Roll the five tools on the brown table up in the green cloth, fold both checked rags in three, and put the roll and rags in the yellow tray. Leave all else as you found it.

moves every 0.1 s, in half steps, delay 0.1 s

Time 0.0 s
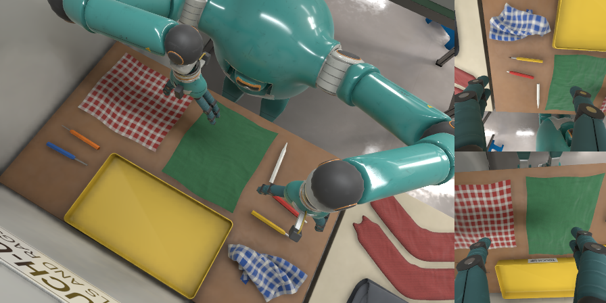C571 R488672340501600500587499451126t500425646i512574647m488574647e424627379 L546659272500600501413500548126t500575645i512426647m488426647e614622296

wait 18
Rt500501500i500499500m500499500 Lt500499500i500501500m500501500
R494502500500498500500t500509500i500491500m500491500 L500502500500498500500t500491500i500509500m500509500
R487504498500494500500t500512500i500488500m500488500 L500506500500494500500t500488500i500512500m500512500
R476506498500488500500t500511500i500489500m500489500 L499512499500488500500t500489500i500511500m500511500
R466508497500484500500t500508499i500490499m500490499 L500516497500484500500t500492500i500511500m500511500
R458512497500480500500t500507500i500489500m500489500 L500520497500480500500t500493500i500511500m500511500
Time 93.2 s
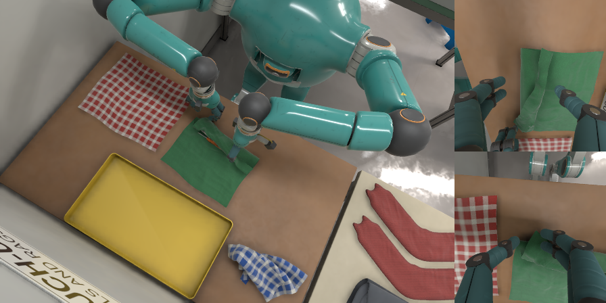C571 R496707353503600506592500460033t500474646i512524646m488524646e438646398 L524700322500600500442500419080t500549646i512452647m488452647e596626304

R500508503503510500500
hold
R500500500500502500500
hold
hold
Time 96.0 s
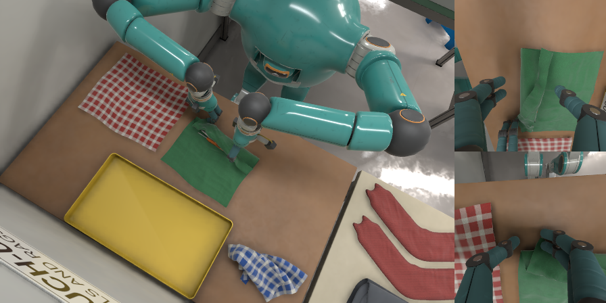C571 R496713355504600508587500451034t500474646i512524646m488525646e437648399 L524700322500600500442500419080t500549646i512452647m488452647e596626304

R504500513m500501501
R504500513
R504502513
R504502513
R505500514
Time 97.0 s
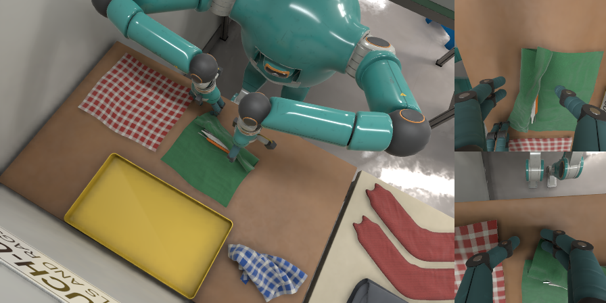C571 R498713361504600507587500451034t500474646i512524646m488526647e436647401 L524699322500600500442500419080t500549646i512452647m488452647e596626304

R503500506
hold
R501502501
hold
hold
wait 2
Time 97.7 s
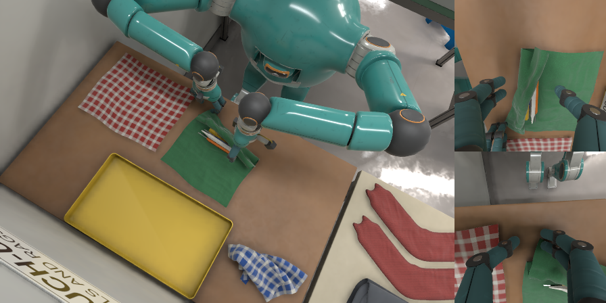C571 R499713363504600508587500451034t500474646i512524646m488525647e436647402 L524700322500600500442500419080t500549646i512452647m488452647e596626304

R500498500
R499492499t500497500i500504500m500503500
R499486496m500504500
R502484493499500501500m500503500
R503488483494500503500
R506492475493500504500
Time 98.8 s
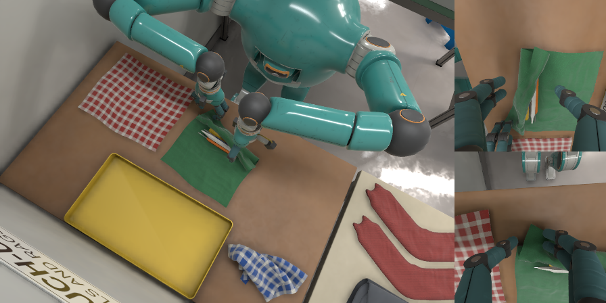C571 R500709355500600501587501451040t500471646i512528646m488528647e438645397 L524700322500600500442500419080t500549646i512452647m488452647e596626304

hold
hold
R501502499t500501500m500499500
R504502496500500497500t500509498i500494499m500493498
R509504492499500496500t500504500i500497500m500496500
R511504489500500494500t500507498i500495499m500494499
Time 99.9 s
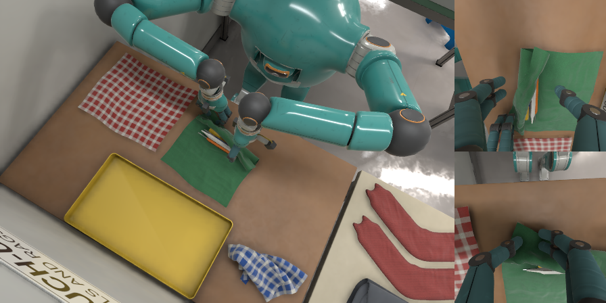C571 R504712351506600499587495451028t500477645i512522646m488522646e439647394 L524699322500600500442500419080t500549646i512452647m488452647e596626304

R500510500
Rm500501500
hold
Rt500499500
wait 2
R500504500
hold
R500504500
Rt500499501
R500506500
Rt500498501
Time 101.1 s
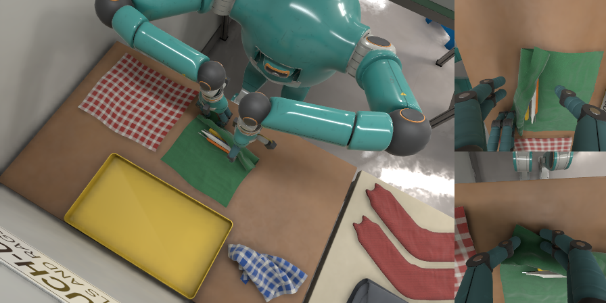C571 R504713351505600499587495451031t500475645i512523647m488524646e439648394 L524699322500600500442500419080t500549646i512452647m488452647e596626304

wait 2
Rt500502500i500497500m500498500
R501504499t500508498i500493498m500494499
Rt500516495i500487496m500488497
R504504499t500524490i500481493m500481493 L500500500
R504502499t500523489i500481492m500480492
R504502499t500513495i500488496m500487496
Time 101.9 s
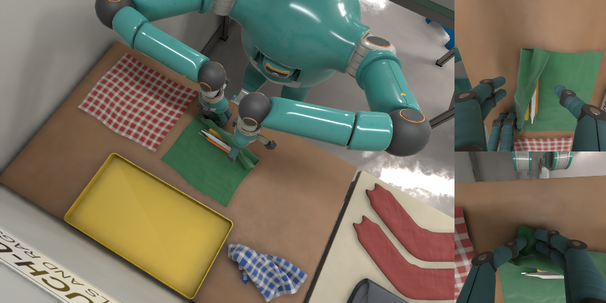C571 R504714351505600500587495451006t500490641i512512643m488513644e439648393 L524700322500600500442500419080t500549646i512452647m488452647e596626304

R503504497t500504500i500495500m500494499
R503504497t500500502i500499502m500496500
R506504497t500501501
R506506497t500500502i500500501m500497500
Rt500502501i500498500m500496500
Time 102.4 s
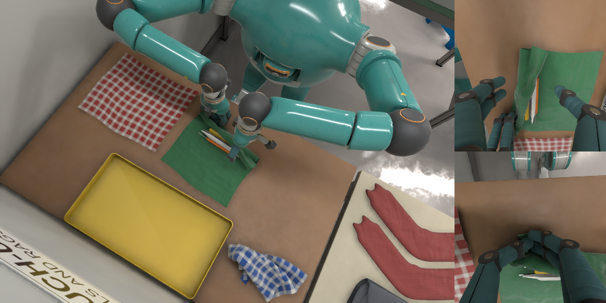C571 R505715350506600499587495451000t500496640i512504643m488507643e440649392 L524699322500600500442500419080t500549646i512452647m488452647e596626304

R501504499
R503506497t500509496i500493498m500492498
R504506499
R504504499t500516491i500488494m500486494
R504504499t500520488i500486492m500483492
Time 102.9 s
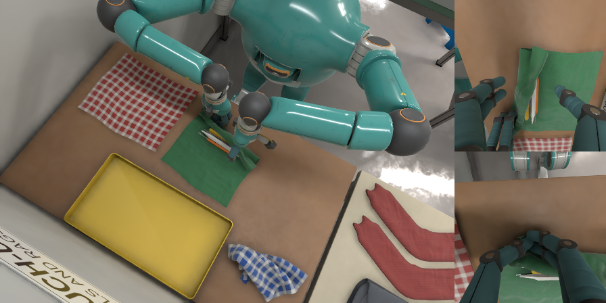C571 R506715350506600499587495451000t500496641i512502643m488505643e440649391 L524699322500600500442500419080t500549646i512452647m488452647e596626304

R504506499i500485492
Rt500519488m500484492
hold
Rm500483492
R500504500
Ri500485492
R500506500
hold
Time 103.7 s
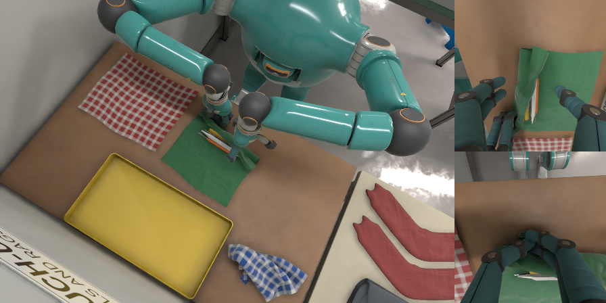C571 R507714349506600499587495451000t500499640i512501643m488503643e441649390 L524699322500600500442500419080t500549646i512452647m488452647e596626304

R499504501t500516490i500484492
Rm500489494
hold
R499500501t500517489
R499496501m500488493
R499490501i500483491
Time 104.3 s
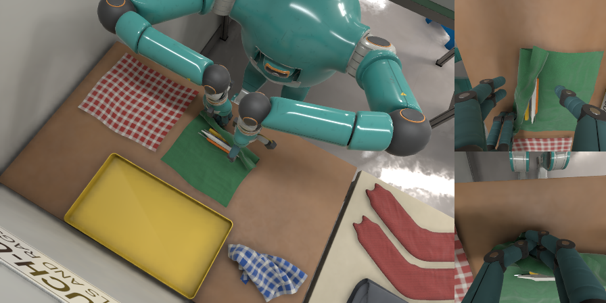C571 R507715349506600500587495451000t500502640i512501643m488498642e441649390 L524700322500600500442500419080t500549646i512452647m488452647e596626304

R500486500
R500486500
R500486500t500517488
R500486500
R500486500
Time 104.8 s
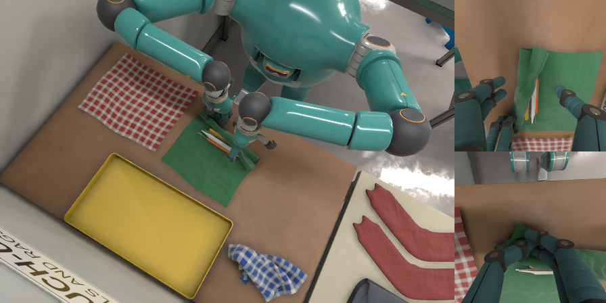C571 R507711350506600499587495451000t500502640i512500643m488498642e441647391 L524699322500600500442500419080t500549646i512452647m488452647e596626304

R500490500
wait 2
R500500500
R499498501t500510494i500491495m500495497
R500496503t500487503i500513502m500515504
R499494504500500503500t500465506i500528504m500532505
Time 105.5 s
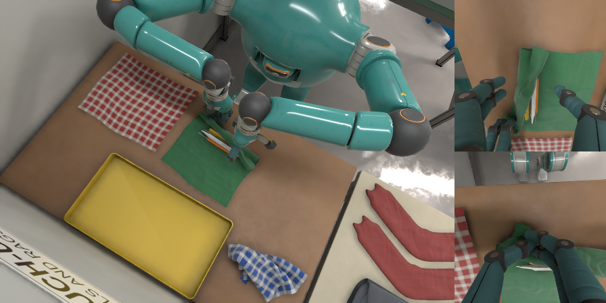C571 R507709350506600499587495451000t500502640i512500643m488498642e441646391 L524699322500600500442500419080t500549646i512452647m488452647e596626304

R499492504t500465506i500532503m500538504
R499492504500500503500t500466504i500530502
R497492506501500504500t500483500m500517500
R497492506
R497492506500500503500
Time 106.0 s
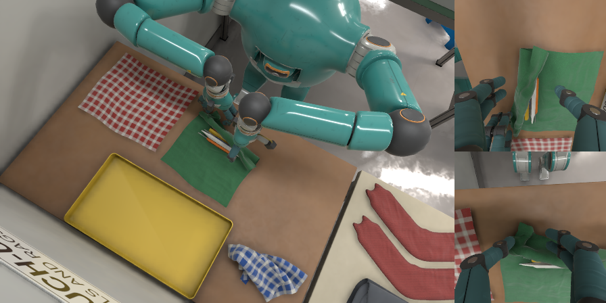C571 R506707351503600500587497451054t500464645i512535647m488535647e441645391 L524699322500600500442500419080t500549646i512452647m488452647e596626304

R497492506500500503500
R499492504500500503500
R499494504
R499496501501500501500
R499496501
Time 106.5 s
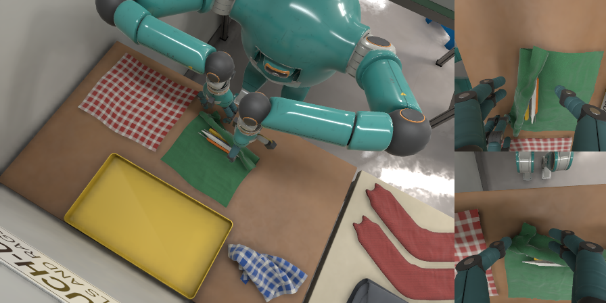C571 R506705352501600500587499451060t500461645i512538647m488538646e441643392 L524699322500600500442500419080t500549646i512452647m488452647e596626304

hold
hold
hold
R503502497
R506504497501500496500
R511506494502500490500
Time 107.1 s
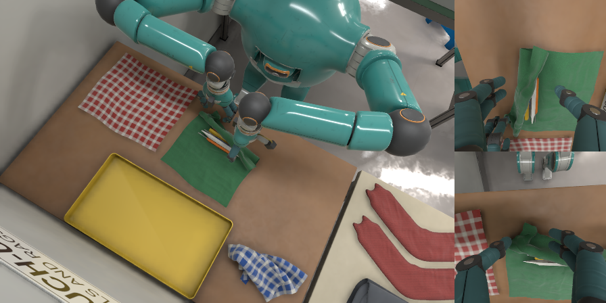C571 R506705352500600500587500451060t500461645i512538647m488538646e442643392 L524699322500600500442500419080t500549646i512452647m488452647e596626304

R517508492502500487500
R521510488504500484500
R521512488506500483500
R520514489504500484500
R517518492503500486500
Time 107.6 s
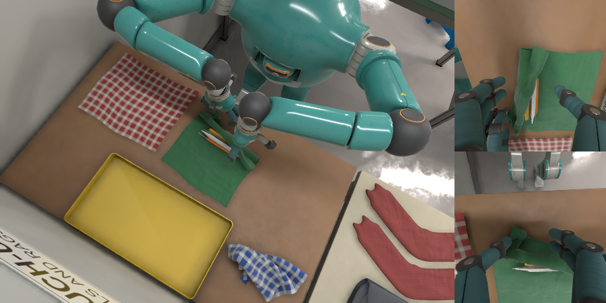C571 R511707350512599504587491451060t500461645i512538647m488538646e441647390 L524700322500600500442500419080t500549646i512452647m488452647e596626304

R511520494
R504520499
R501516501
R500512500
hold
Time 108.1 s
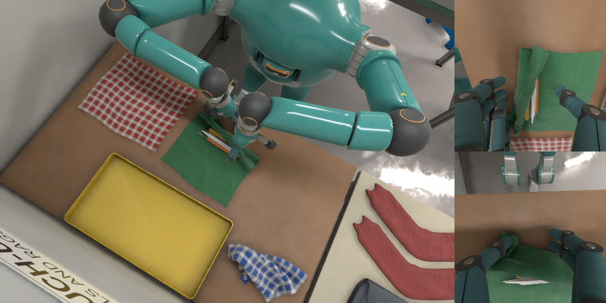C571 R513712349518598505586486451060t500461645i512538647m488538646e441651389 L524699322500600500442500419080t500549646i512452647m488452647e596626304

hold
hold
R500502500
hold
Rt500500501
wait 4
R500502503t500499500
R501502507
R501502513
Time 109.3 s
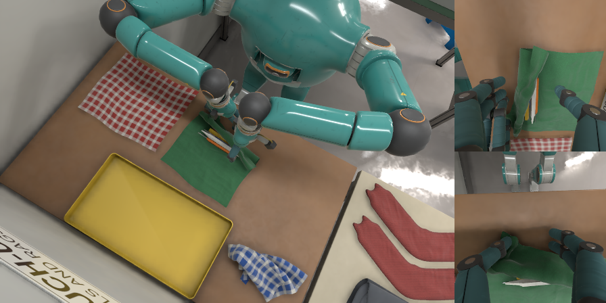C571 R513712349518598505586487451060t500461646i512538647m488538646e441651389 L524700322500600500442500419080t500549646i512452647m488452647e596626304

R501502518
R501502521
R501500521
R501500521
R501502521
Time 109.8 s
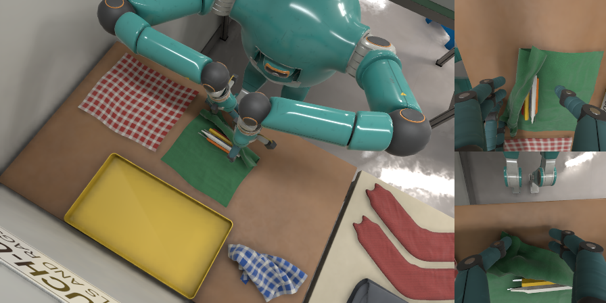C571 R514712354518598505586487451060t500461646i512538647m488538646e440651391 L524700322500600500442500419080t500549646i512452647m488452647e596626304

R501502521
R501500521
R501500521
R501500521t500499500
R501500521
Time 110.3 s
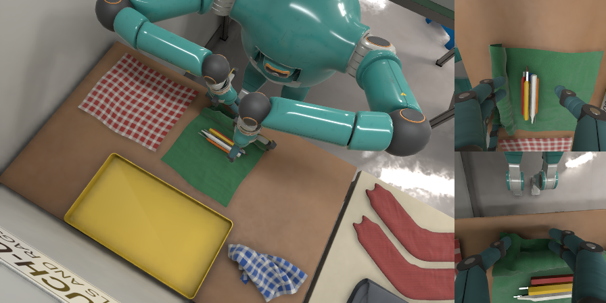C571 R514712360518598505586487451060t500461646i512538647m488538646e439651394 L524700322500600500442500419080t500549646i512452647m488452647e596626304

R503502520
R503500517
R501500513
R500502508
R500502506
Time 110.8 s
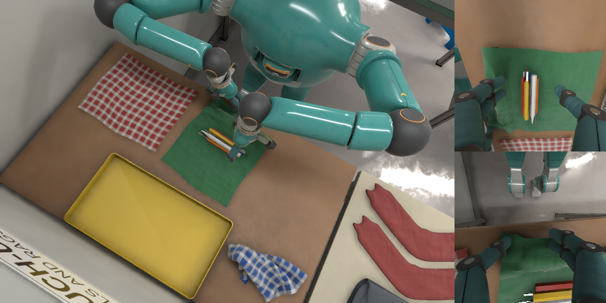C571 R514712364518598505586486451060t500460646i512538647m488538646e437650396 L524699322500600500442500419080t500549646i512452647m488452647e596626304

hold
Rt500500499
Rt500501500
Rt500501500
R500498500t500500501
R499494499
R499486496
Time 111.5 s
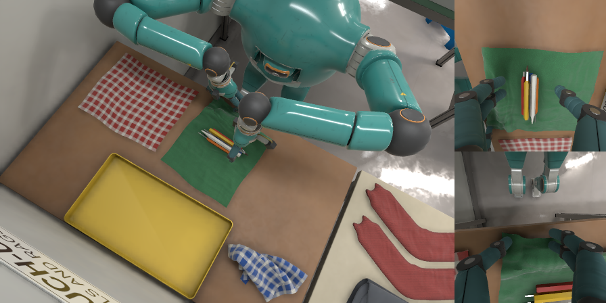C571 R514712365518598505586486451060t500461646i512538647m488538646e437650397 L524700322500600500442500419080t500549646i512452647m488452647e596626304

R497478494
R492476491499504504500
R486478489497508514500
R483482488497512520500t500500499
R483486488495512521500
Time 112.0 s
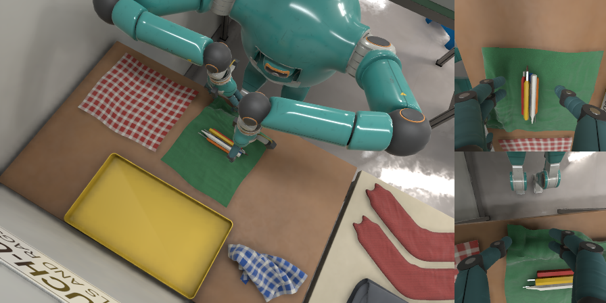C571 R512707362512599503585491448060t500461646i512538647m488538646e438647396 L524699322500600500442500419080t500549646i512452647m488452647e596626304

R485490490496510518500
R489494494498506513500
R494498497498504507500
hold
hold
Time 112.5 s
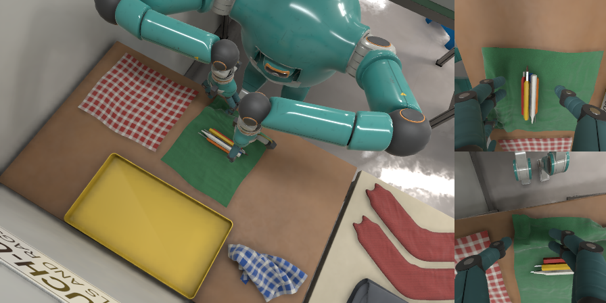C571 R509705361500600500581500442060t500461645i512538647m488538646e441643393 L524700322500600500442500419080t500549646i512452647m488452647e596626304

Rt500504500i500496500m500496500 L503500500500504500500t500495500i500504500m500504500
Rt500511500i500488500m500489500 L504500501500508500500t500487500i500512500m500511500
Rt500508499i500494499m500494499 L508500503500516500500m500512500
Rt500502500i500498500m500498500 L514502503500524500500i500512500m500512500
R499502501t500502500i500499500m500499500 L517502503499528499500t500489500i500512500m500512500
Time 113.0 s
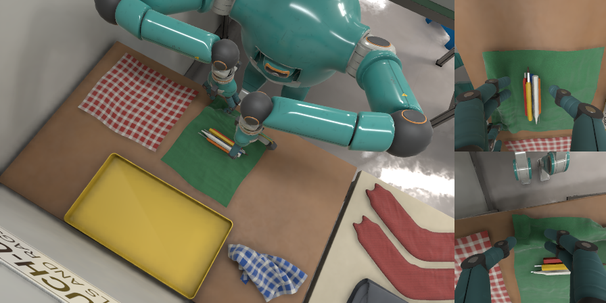C571 R509705361500600500581500442044t500469645i512530646m488530646e441643393 L526700323500600500434500424059t500538646i512462647m488462647e597626304

Rt500512497i500489498m500490498 L518502504500532497500t500497499i500502499m500502499
R499502501t500502500i500497500m500497500 L518502504501534499500t500489498i500507499m500507499
Rt500503500i500497500m500497500 L518502504500534500500t500495500i500505500m500505500
R501502501t500512497i500490498m500490498 L520500506499534499500t500492498i500507499m500507499
R500502503499498499500t500503500i500497500m500498500 L520500506500534497500t500500501i500502500m500502500
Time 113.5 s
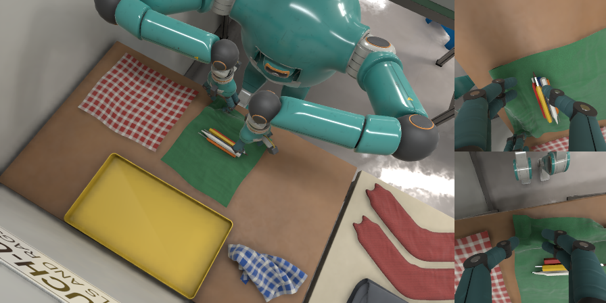C571 R508705361500600500581500442036t500474644i512526646m488526646e441643393 L531700324500600499415500448038t500527645i512472646m488472646e601628302

Rt500497502i500502501m500502501 L518502504501534499500
L518502504500534500500t500502501e516500499
R500502500 L520502506499534499500i500500501
R499502501 L520500506500534497500
R499502501t500499500 L518502504501534499500
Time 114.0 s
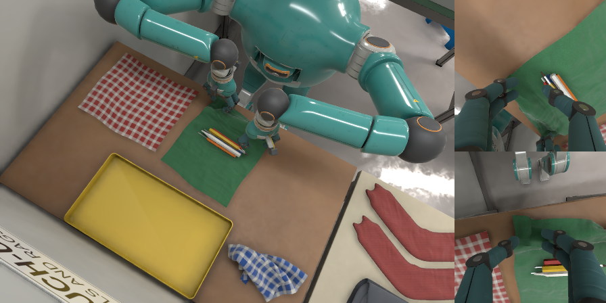C571 R508706361501600499582499443036t500473646i512526647m488526646e440643394 L536700325501600499403501478037t500527646i512473646m488474646e605628302

L518502504500534500500
R500502500 L518504504499534499500
R499502501 L515504507500534497500
R499502501 L511508511501534499500
R499502501 L507512516501534499500
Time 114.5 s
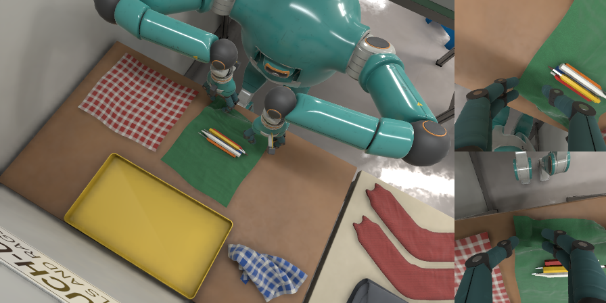C571 R508706362501600499582499443037t500473646i512526647m488526646e440644394 L541701327502600499400502510037t500527646i512474647m488474646e608630301

R500502500499500499500 L505516517500534500500e494502500
R499502501 L504516518499534499500
L503516520500534497500
R501500501500498500500 L503516517501534499500
R500502500 L503514514501530499500
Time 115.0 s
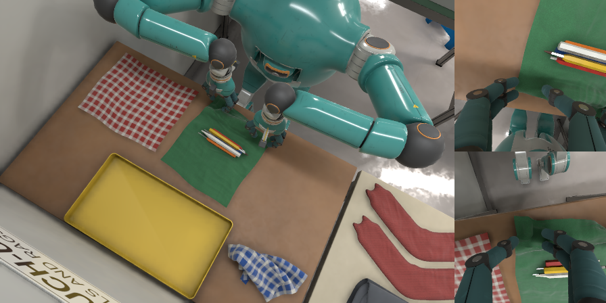C571 R508707362502600499582498443037t500473646i512526647m488527646e439644395 L542705332502600498409503541037t500527646i512474647m488474646e606632300

L503512514500526500500
L501508510500518500500
L501506507500512500500
hold
hold
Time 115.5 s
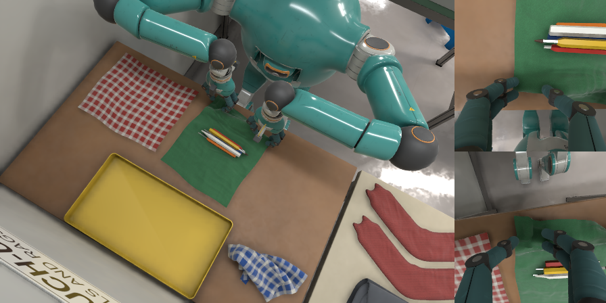C571 R508707362502600499582498443037t500473646i512526647m488527646e439644395 L542708335502600498418503557037t500527646i512474647m488474646e605634299

hold
R501502501 L500502500
R501504501 L500504500
R503510500 L500508500
R503514500 L499512501
R503518500499500499500 L499516501
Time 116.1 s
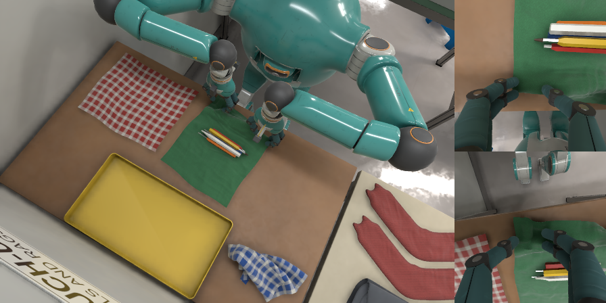C571 R508708362502600499582498443037t500473646i512526647m488527646e440645395 L542709335502600498418503557037t500527646i512474647m488474646e605635299

R503518500 L499518501
R503518500 L499518501
R503516500 L499516501
R503512500 L499510501
R501506499 L499506501
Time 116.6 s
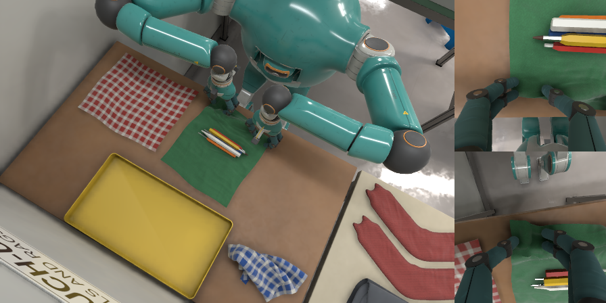C571 R509713362502600498582497443037t500473646i512526647m488527646e439648393 L542713335502600498418503557037t500527646i512474647m488474646e603637298

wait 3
R500502500 L500502500
R500504500 L500504500
R500506500 L501506499
R500506500 L501508499
R500506500 Lm500500501
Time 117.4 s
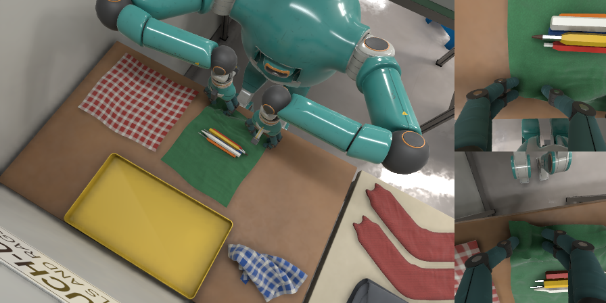C571 R509714362502600498582497443037t500473645i512526647m488527646e440648393 L542714335502600498418502557037t500527645i512474647m488473646e603638298

hold
Rt500499500
hold
hold
Lt500501501
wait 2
R500506500501502499500t500499501
R500506500503502503500
R500506500503500503500
hold
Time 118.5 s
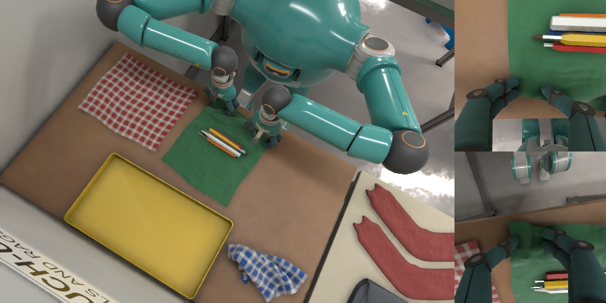C571 R509714362501600499582499443037t500473645i512526647m488527646e440648392 L542714335502600498418502557036t500527646i512474647m488474647e603638298

Ri500501500 Lt500501500
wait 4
R500506500501500501500
hold
R500506500501500501500
Ri500501501 Lm500499501
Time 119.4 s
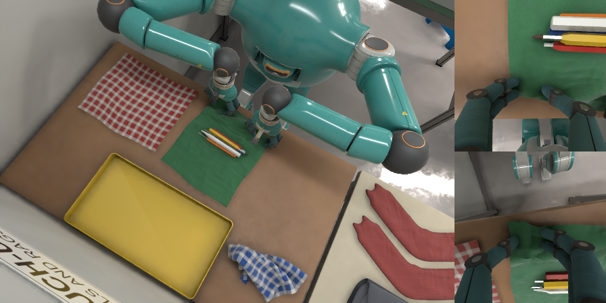C571 R509714362499600500582500443037t500472646i512526646m488526646e441648391 L542714335502600498418502557037t500528645i512474647m488474647e603638298

hold
Ri500502501
hold
Rm500500501
Rt500502500i500500501m500499501 Lt500500501i500502500m500501501
Rt500505499i500498500m500497500 L500508500t500496499i500504499m500503499
R500506500t500512497i500492499m500492498 L499506501t500490497i500508498m500508498
R501506499t500520493i500486496m500486496 L497508503t500482494i500514496m500515496
R501506499t500522491i500482494m500482494 L496506501t500477491i500518494m500518494
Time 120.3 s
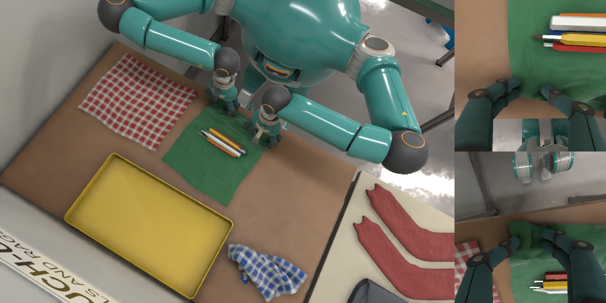C571 R510714362499600500582500443030t500477645i512524646m488524646e441648390 L542714335502600498418503557030t500524645i512477646m488476646e602638298

R501506499t500519492i500484495m500484495 Lt500478491i500518494m500518494
R503502497t500508498i500491498m500491498 L499504501t500487495i500512497m500512497
R503502497t500484508i500510505m500510505 L497504503t500496500i500505500m500506500
R503504497t500484508i500509505m500509505 L497506503t500501502i500502501m500502501
R504506499t500487506i500508504m500508504 L497508503t500501502i500501501m500501501
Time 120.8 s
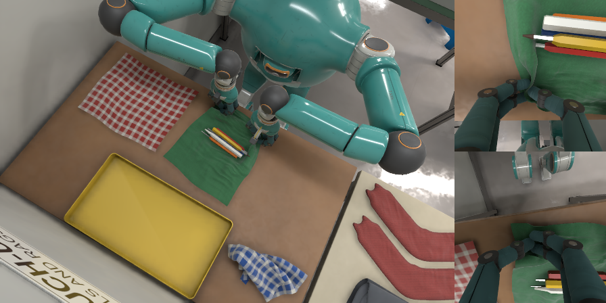C571 R510715361499600500582501443000t500495639i512508642m488508643e442649389 L541715336502600498418503557000t500505639i512493642m488492642e601638298

R504510499t500494504i500506504 L497508503t500502503i500500501m500500502
R503508497t500498502i500503502m500503502 L496508504t500500501i500501500
R503508497t500505499i500498500m500497500 Lt500499500m500501501
R503508497t500514493i500491496m500489496 L497508503t500493497i500507498m500506499
R504506499t500519490i500487494m500485494 L497506503t500492497
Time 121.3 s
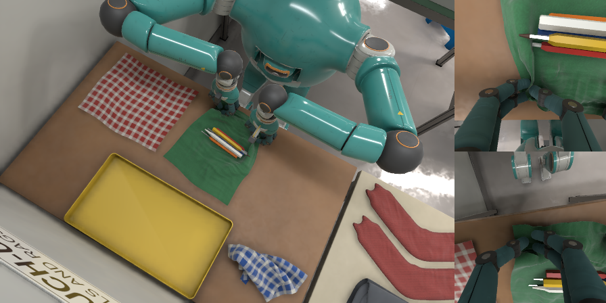C571 R511714360499600500582501443003t500490643i512509644m488510644e442649388 L540715337502600498418503557000t500507641i512492644m488493643e600638298

Rt500519489i500485493m500485493 L494506503t500484492i500513494m500513495
R501502499t500515492m500488495 Lt500482490i500515493m500515494
R503504497t500515491i500486494m500488494 L497508503t500480488i500517492m500517493
R503504497 L497506503
R503506497t500515491i500486494m500488494 Lm500517492
